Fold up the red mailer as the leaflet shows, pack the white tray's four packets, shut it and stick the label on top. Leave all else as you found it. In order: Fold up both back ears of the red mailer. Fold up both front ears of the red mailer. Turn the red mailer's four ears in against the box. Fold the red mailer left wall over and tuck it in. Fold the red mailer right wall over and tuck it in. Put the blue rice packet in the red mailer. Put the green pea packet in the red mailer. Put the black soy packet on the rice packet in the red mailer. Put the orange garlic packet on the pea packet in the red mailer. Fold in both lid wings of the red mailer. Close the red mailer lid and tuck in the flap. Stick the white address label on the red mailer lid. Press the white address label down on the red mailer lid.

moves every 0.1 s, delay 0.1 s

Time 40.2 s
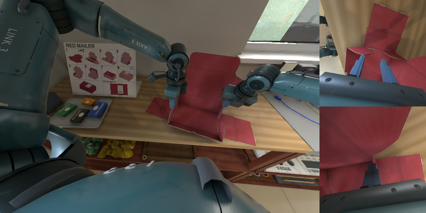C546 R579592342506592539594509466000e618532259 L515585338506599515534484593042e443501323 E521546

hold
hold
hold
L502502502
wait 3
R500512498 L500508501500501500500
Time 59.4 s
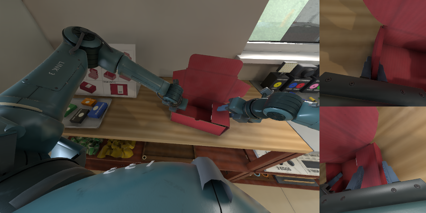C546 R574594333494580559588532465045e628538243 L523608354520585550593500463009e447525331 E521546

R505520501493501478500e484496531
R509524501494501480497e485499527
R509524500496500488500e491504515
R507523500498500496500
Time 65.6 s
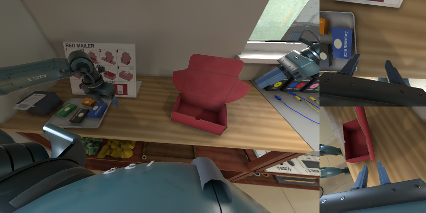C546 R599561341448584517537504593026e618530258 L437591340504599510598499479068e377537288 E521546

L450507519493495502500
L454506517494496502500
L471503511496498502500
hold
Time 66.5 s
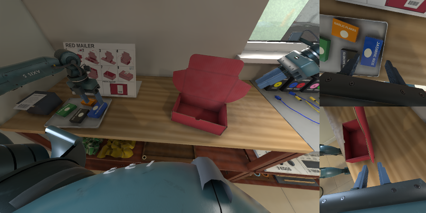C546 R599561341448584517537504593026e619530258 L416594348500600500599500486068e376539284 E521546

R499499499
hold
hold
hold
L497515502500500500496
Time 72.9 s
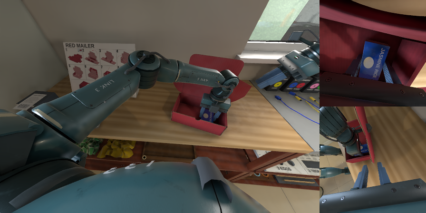C546 R599561341448584517537504593026e619530258 L560608334500600500593500462054e488536321 E521546

L500499500
hold
hold
hold
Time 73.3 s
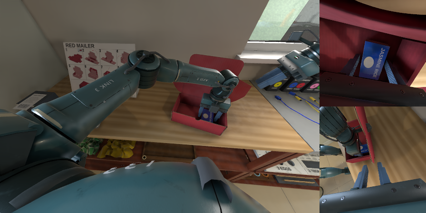C546 R599561341448584517537504593026e619530258 L560608334500600500593500462067e488536321 E521546

L500497500
L500478500
L499456500
L496446497
L489451495
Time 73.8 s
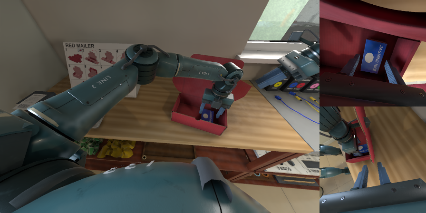C546 R599561341448584517537504593026e619530258 L560598334500600500593500462067e487530321 E521546

L474468488
L459484482e457478514
L450495479e452481513
L449500478
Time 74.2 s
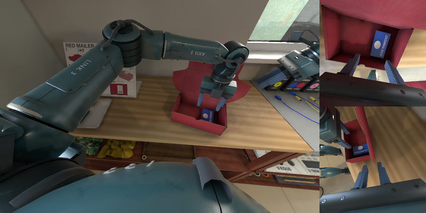C546 R599561341448584517537504593026e619530258 L550584329500600501593500462067e474520325 E521546

L449501477
L450501477
L450501478
L450501478499499501500
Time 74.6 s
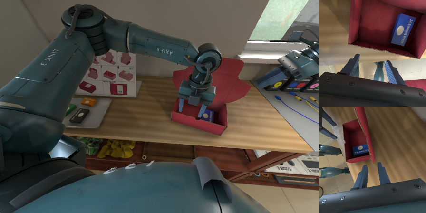C546 R599561341448584517537504593026e619530258 L528583320500600501593500462067e454515328 E521546

L450501478499495501500
L449502478499489500500e454494492
L449501478499480500500e454495489
L449501479499471501500e452499487
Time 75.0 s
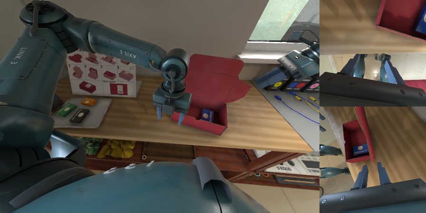C546 R599561341448584517537504593026e619530258 L506583311501600501595500470067e434513327 E521546

L449502485497467503500e452504484
L448503494495466504500e448510480
L447504506494466504500e445516474
L448505515495467504500e444519469
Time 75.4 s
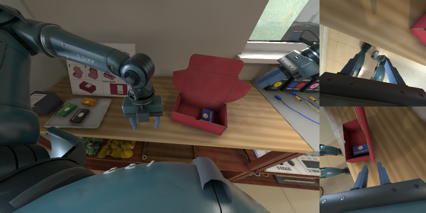C546 R599561341448584517537504593026e619530258 L484584305498600497599502515067e412514320 E521546

L449505519498467502500
L449505521501466501500
L448505521504466500500
L449505521506466500500
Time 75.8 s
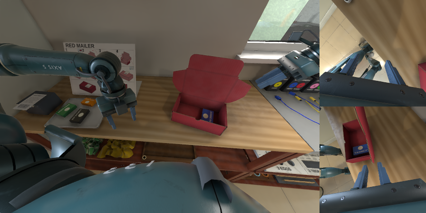C546 R599561341448584517537504593026e619530258 L462586312499600493580505560067e389525304 E521546

L449505521505466501500
L449505522503467502500
L448505522502467501500
L448505522501467501500e491524468
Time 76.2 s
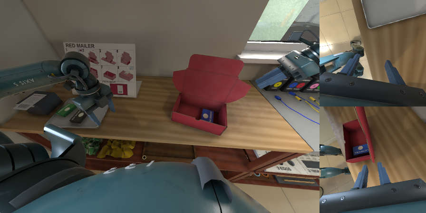C546 R599561341448584517537504593026e619530258 L441588320501600499542501591067e375539283 E521546

L448505521500466501500e495521475
L448505522500466501500
L447505522500466501500
L447505522500467501500
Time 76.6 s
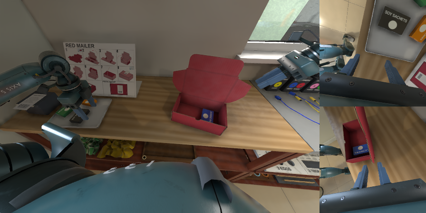C546 R599561341448584517537504593026e619530258 L419589329501600500494500600067e372548271 E521546

L448505521500467501500e500505495
L448505521500466501500e500503498
L448505522500466501500e500498502
L448505522500467501500e501496508
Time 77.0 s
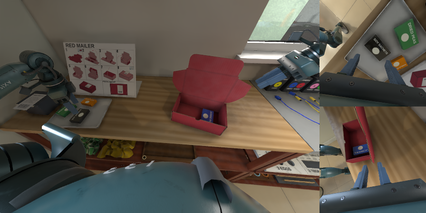C546 R599561341448584517537504593026e619530258 L397591338501600500447500585067e372550268 E521546

L448504522500467501500e501493509
L451504520500469501500e502493513
L468503513500480501500e501494508
hold
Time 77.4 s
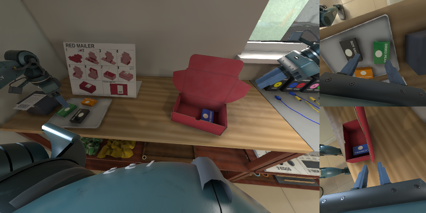C546 R599561341448584517537504593026e619530258 L376594347501600499414501550067e373548272 E521546

hold
L500498501501500501500
hold
L499503501500499500497
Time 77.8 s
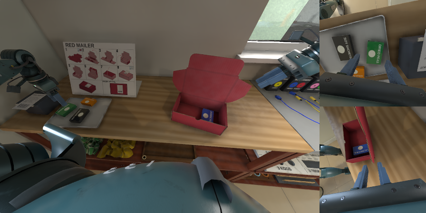C546 R599561341448584517537504593026e619530258 L373593348500600500410500545067e373547273 E521546

L498518503500492500500
L497532505500486500500
L498533503500489500500
L499524501
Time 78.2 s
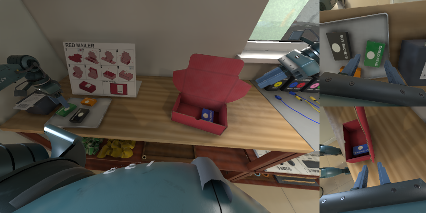C546 R599561341448584517537504593026e619530258 L372600349500600500406500535064e373546273 E521546

L500515500
L500509500
hold
hold
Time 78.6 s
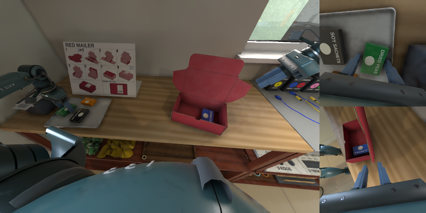C546 R599561341448584517537504593026e619530258 L372608349500600500405500531064e373545274 E521546

L500499500500500500496
L500500500
L500500500500500500496
hold
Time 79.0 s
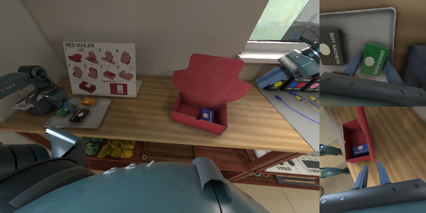C546 R599561341448584517537504593026e619530258 L372608349500600500405500531060e373545274 E521546

L500500500500500500496
hold
L500500500500500500496
hold
L500500500500500500496
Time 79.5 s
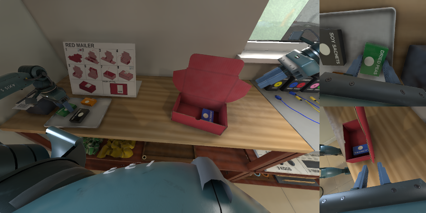C546 R599561341448584517537504593026e619530258 L372608349500600500405500531052e373545274 E521546

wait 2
L500488500
L501475500
L509462497500501500500
L518456493500503500500
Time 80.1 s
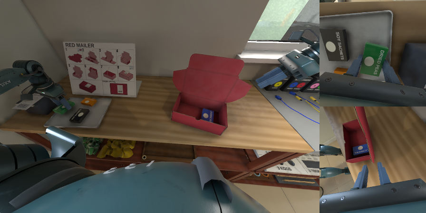C546 R599561341448584517537504593026e619530258 L373601349500600500405500531052e373545274 E521546

L529462488500508500500e500507495
L539473483499514500500
L547486481499517500500
L551495479499518500500
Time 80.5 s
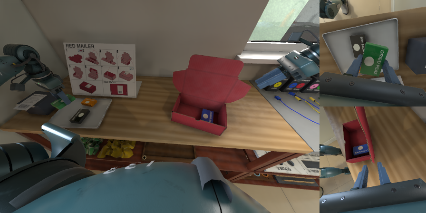C546 R599561341448584517537504593026e619530258 L386587343499600501411499545052e372548271 E521546

L552498479500517499500
L552499479500517499500e500500501
L552499479499518499500e501498507
L552499479499518499500e502496511
